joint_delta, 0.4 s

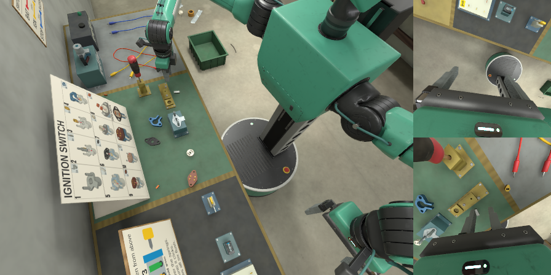R joints 98 72 -99 125 91 -87 88, 452 -342 83, 0 1 -100, -58 -81 -1, 29. L joints 9 105 13 126 116 -98 39, 372 422 255, 0 0 -100, 0 -100 0, 110. Torso joints 581. Base. Camera 631 279 765, -24 -37 -90, -87 49 3

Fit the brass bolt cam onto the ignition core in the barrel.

R465607494492462519496500 L498501501499500501499500 B500500500
